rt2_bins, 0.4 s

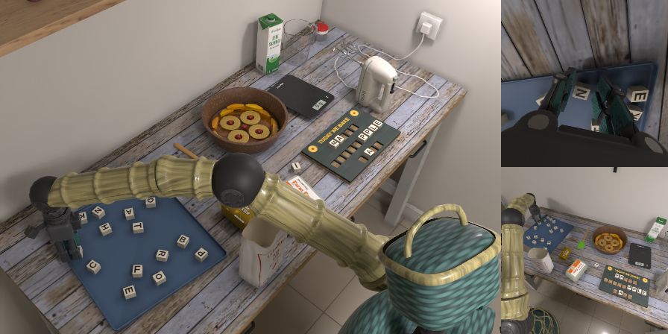R 925 88 38, 0 0 -100, 73 -68 0, 40. Base. Camera 147 506 1217, 33 -59 -74, -85 -52 4

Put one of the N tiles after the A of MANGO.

0 128 128 125 128 128 128 255 128 128 128
